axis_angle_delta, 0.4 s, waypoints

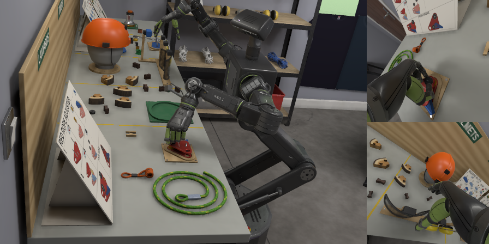R 394 -304 1081, 0 1 -100, 100 -9 0, 96, tips 15 -12 123, 21 106 124, 4 106 125, -13 107 122, -28 104 102. L 392 464 884, -1 -2 -100, -53 -85 2, 9, tips 17 -30 106, 18 -65 107, 6 -43 71, -10 -41 63, -21 -40 57. Base. Camera 570 1849 1659, -13 -89 -44, -99 9 12

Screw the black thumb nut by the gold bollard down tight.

right position: 0.1 0.0 0.0; rotation: 0.56 0.81 -0.19 0.1; thumb: 0.0 0.0 0.0
left position: 0.1 0.2 0.0; rotation: 0.00 -0.02 -1.00 47.9; gripper: 0.0; thumb: 0.1 -0.7 -0.3; index: 0.1 0.8 -0.3; middle: 0.0 0.0 -0.1; ring: 0.0 0.0 0.0; little: 0.0 0.0 -0.2
base: 0.0 0.0 0.0
